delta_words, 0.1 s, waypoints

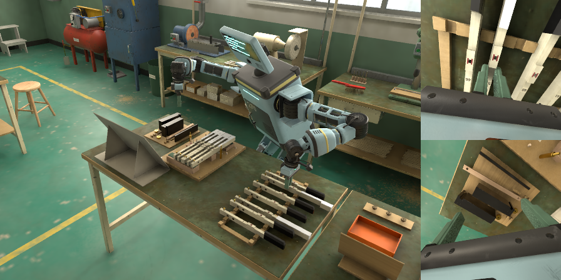R -180 809 1863, 0 100 0, 10 0 -99, 110. L 392 993 1275, 0 100 0, -64 0 -77, 12. Base. Camera 1032, 1 50 86, 100 -1 0

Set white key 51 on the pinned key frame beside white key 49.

R right 1 tipaway 0 L left 19 up 58 away 12 tipaway 0 close 12 B500500500
